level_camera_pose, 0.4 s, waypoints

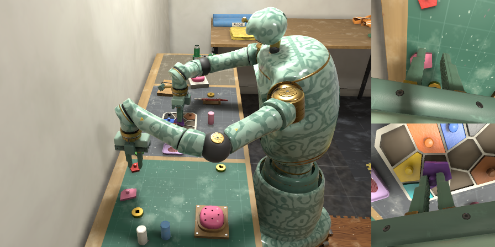R -31 780 1241, -1 100 0, 19 0 98, 13. L -182 755 901, 0 100 1, 99 0 -13, 25. Camera 847, 0 55 84, 100 1 0
R492695560499600500519500598013 L455689475500600501599500487025

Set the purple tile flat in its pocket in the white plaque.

R492696560498600501515500599000 L448696462499600501585501447025
